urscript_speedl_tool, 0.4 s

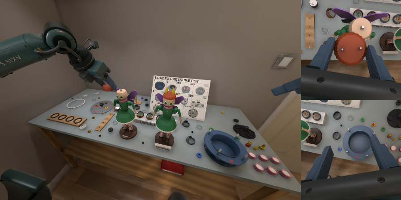R 381 124 243, -7 80 59, 99 0 13, 65. L -185 182 403, 22 85 48, 91 0 -41, 54. Base. Camera 1286, 0 54 84, 100 0 0

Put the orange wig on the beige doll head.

speedl(in_tool([0.000, 0.000, 0.000, 0.00, 0.00, 0.00]), a=5) # right
rq_move(104) # right
speedl(in_tool([0.006, 0.070, 0.000, -0.08, -0.03, 0.14]), a=5) # left
rq_move(152) # left
set_base([0.000, 0.000, 0.000])
